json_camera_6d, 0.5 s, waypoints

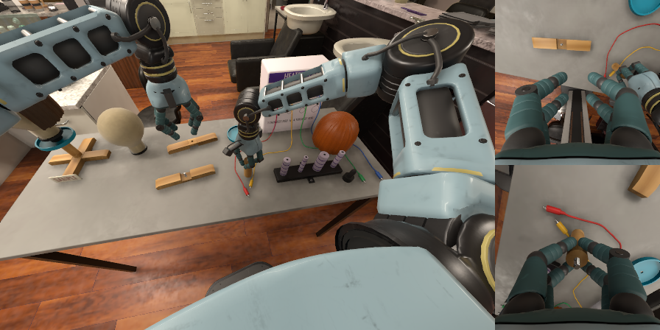R 3 -12 586, 0 59 80, -67 -60 44, 1, tips 19 -9 130, 19 9 129, -19 9 129, -19 -9 130. L -169 -96 435, 0 60 80, 92 -31 23, 28, tips 19 22 131, 19 -22 131, -19 -22 131, -19 22 131. Base. Camera 560, 0 -60 -80
{"right": {"position": [0.003, -0.012, 0.586], "rotation": [-0.740, 0.540, -0.402, -0.673, -0.596, 0.438], "gripper": 0.001, "thumb": [0.019, -0.009, 0.130], "index": [0.019, 0.009, 0.129], "middle": [-0.019, 0.009, 0.129], "ring": [-0.019, -0.009, 0.130]}, "left": {"position": [-0.169, -0.096, 0.435], "rotation": [-0.383, -0.740, 0.553, 0.924, -0.306, 0.230], "gripper": 0.028, "thumb": [0.019, 0.022, 0.131], "index": [0.019, -0.022, 0.131], "middle": [-0.019, -0.022, 0.131], "ring": [-0.019, 0.022, 0.131]}, "base": [0.000, 0.000, 0.000]}

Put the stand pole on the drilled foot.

{"right": {"position": [0.002, -0.108, 0.456], "rotation": [-0.739, 0.540, -0.401, -0.673, -0.597, 0.437], "gripper": 0.000, "thumb": [0.019, -0.003, 0.127], "index": [0.019, -0.002, 0.125], "middle": [-0.019, -0.002, 0.125], "ring": [-0.019, 0.001, 0.125]}, "left": {"position": [-0.169, -0.173, 0.331], "rotation": [-0.383, -0.741, 0.552, 0.924, -0.306, 0.229], "gripper": 0.028, "thumb": [0.019, 0.022, 0.131], "index": [0.019, -0.022, 0.131], "middle": [-0.019, -0.022, 0.131], "ring": [-0.019, 0.022, 0.131]}, "base": [0.000, 0.000, 0.000]}
